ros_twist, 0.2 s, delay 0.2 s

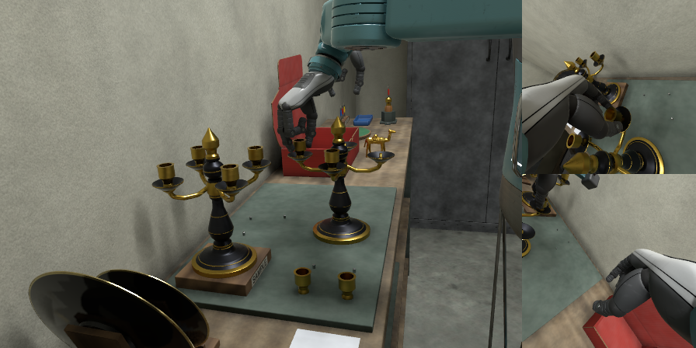R 471 -302 264, 0 0 -100, 95 32 0, 28, tips 15 17 124, 15 76 125, 6 44 74. L 514 -13 201, 0 0 -100, -60 -80 0, 14, tips 15 -27 124, 15 -68 125, 7 -43 74. Camera 288 810 408, 34 -89 -30, -94 -33 -8

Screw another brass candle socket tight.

right_twist: {linear: {x: 0.000, y: 0.000, z: 0.000}, angular: {x: 0.00, y: 0.00, z: 0.00}}
right_gripper: {position: 0.028}
right_thumb: {thumb_x: 0.000, thumb_y: 0.000, thumb_z: 0.000}
right_index: {index_x: 0.000, index_y: 0.000, index_z: 0.000}
right_middle: {middle_x: 0.000, middle_y: 0.000, middle_z: 0.000}
left_twist: {linear: {x: -0.002, y: 0.003, z: 0.000}, angular: {x: 0.00, y: 0.00, z: -1.44}}
left_gripper: {position: 0.012}
left_thumb: {thumb_x: -0.001, thumb_y: -0.015, thumb_z: 0.001}
left_index: {index_x: 0.005, index_y: -0.014, index_z: 0.001}
left_middle: {middle_x: 0.000, middle_y: 0.000, middle_z: 0.000}
